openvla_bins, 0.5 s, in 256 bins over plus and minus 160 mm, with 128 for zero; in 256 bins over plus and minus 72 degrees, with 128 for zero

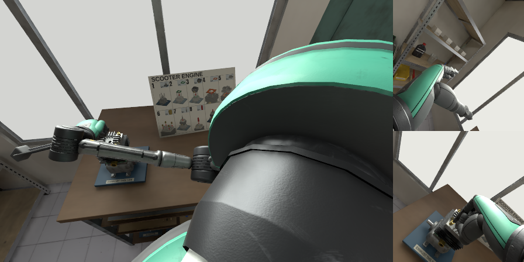R -341 41 554, -9 50 86, -34 -83 45, 0, tips 21 44 80, 17 46 124, 6 44 75, -10 40 66, -22 39 60. L -552 201 -17, -6 -67 74, 99 6 14, 96, tips 15 12 123, 21 -106 124, 4 -106 125, -13 -107 122, -28 -104 102. Base. Head -54 48. Camera 643, 0 -67 -74

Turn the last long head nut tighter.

128 127 126 128 127 127 1 128 128 128 129 127 128 128 128 128 128 128 128 128 128 128 128 128 128 128 128 128 255 128 128 128 128 128 128 128 128 128 128 128 128 128 128 128 128 128 128 128 128
